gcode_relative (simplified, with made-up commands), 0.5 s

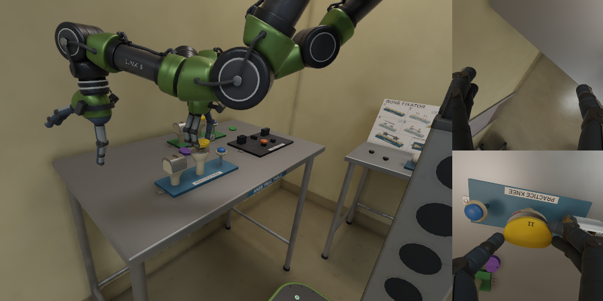R 466 175 984, 0 -2 -100, -27 96 -2, 59, tips 0 -40 145, 12 34 147, -12 39 147. L 571 488 1018, 49 27 -83, -73 -40 -56, 126, tips 0 75 145, 12 -74 147, -12 -74 147. Base. Camera -66 633 1240, 62 -68 -38, -72 -69 6

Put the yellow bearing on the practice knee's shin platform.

T1 G91 G1 X-0.6 Y0.0 Z-9.7 A0.5 B1.5 C1.0 S44.6
